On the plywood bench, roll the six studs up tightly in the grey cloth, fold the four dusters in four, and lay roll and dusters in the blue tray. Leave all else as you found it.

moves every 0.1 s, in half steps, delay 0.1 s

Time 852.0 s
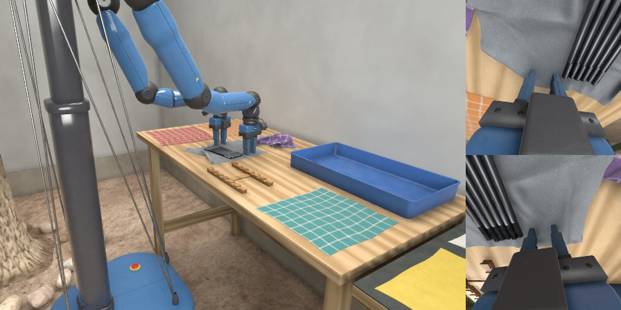C519 R523619602500600500571500571030e473546542 L489619634500600500429501430032e415555606

hold
R501506497500500500503
R501500497 L498498501
R501496497498500501504 L498494501
R500488500 L500488500
R500480500500500500503 L500482500
R499478498 L500478500
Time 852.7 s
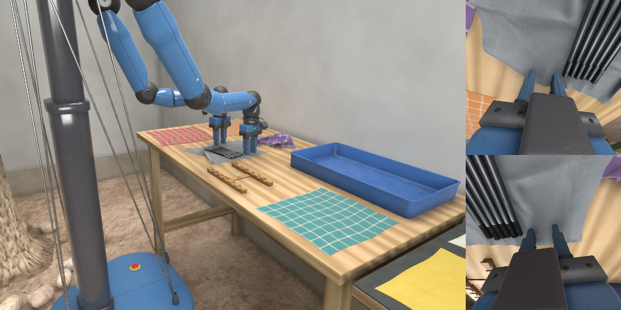C519 R523618602500600500571500571034e473547541 L489618634500600500429500429032e414555606

R500480500500500500503 L500478500
R500484500 L500480500
R499486503500500500504 L500484500
R496490502 L498486501
R492492501500500500506 L494484501
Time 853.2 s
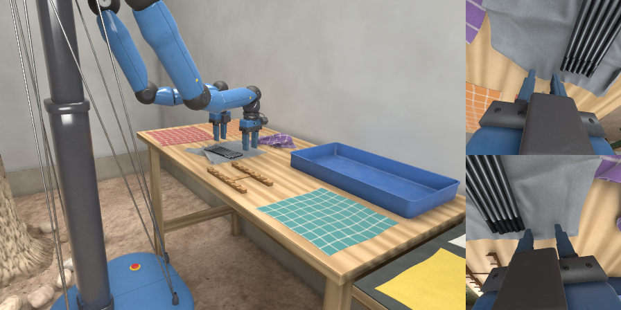C519 R523613602500600500571500571044e472547541 L489612634500600500429500429032e414555606

R483494501 L487484501500502500500
R474494500500500500508 L484486503500504500500
R468494501 L480486504500504500500
R465494504500500500508 L477486503500504500500
R460494504 L476486504500506500500
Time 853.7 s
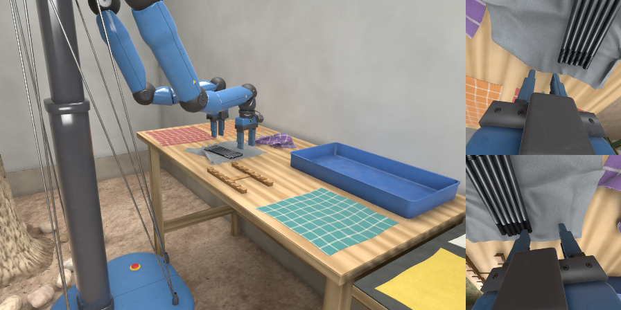C519 R518611603500600500571500571058e469549539 L486608635500600500428500431032e412556605

R458496503500500500508 L472486506500506500500
R456496504 L470486507500506500500
R454496505500500500508 L470488507501506502500
R454496505 L472490506501506502500
R456498504500500500506 L475490507500504500500
